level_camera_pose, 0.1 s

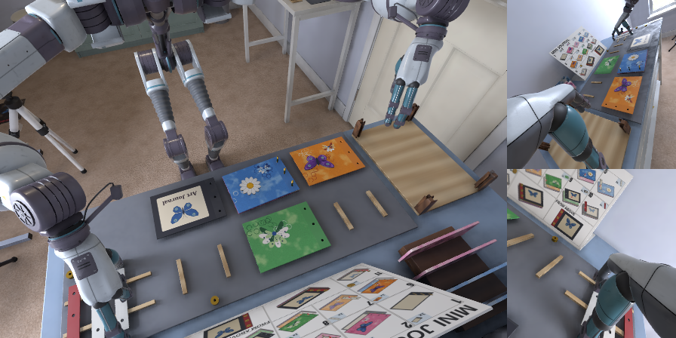R -299 627 150, -1 100 1, 43 1 -90, 91, tips 16 -9 153, 30 52 80, 6 152 150. L 376 508 603, 0 100 0, 34 0 94, 119, tips 22 14 152, 30 -130 154, 6 -130 154. Base. Camera 1449, -2 80 60, 100 3 0
R425657287499600501543501410091t500500500i500500500m500500500 L594627401500600500534500594119t500500500i500500500m500500500 B500500500

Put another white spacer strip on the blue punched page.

Rt500501500m499500500
